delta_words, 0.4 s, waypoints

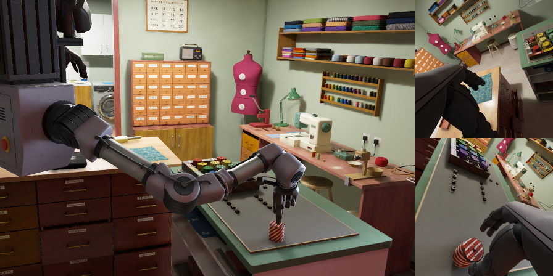R 250 543 1171, 0 100 1, 17 -1 99, 59, tips 14 10 124, 24 84 125, 5 84 125, -11 40 66, -27 38 59. L -598 167 1755, 0 100 0, -64 0 -77, 96, tips 15 12 123, 26 -105 124, 5 -106 125, -16 -106 122, -40 -102 103. Base. Camera 1545, 1 24 97, 100 -3 0

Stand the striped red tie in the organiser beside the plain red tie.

R down 17 tipnear 1 close 3t501503500i500498500m500499500r500500500l500500500 L right 0 B500500500
